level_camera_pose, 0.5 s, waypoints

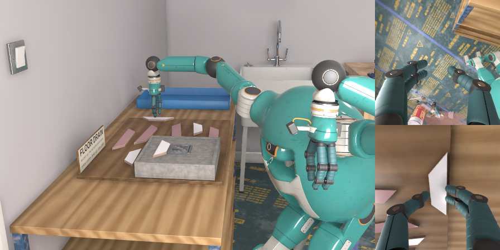R -161 578 1970, 1 100 0, 13 0 99, 30, tips 0 -24 145, 12 23 146, -12 23 147. L 288 429 899, -8 99 -13, -9 12 99, 39, tips 0 29 145, 12 -28 147, -12 -28 147. Base. Camera 628, -1 31 95, 100 2 0
R460644743501600500513500599030t500500500i500500500m500500500 L572607475492599487491512599039t500500500i500500500m500500500 B500500500

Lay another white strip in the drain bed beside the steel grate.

R461647743501600500513500599030i500501500m500501500 L572607475492599487491512599040t500501501i500500499m500499500
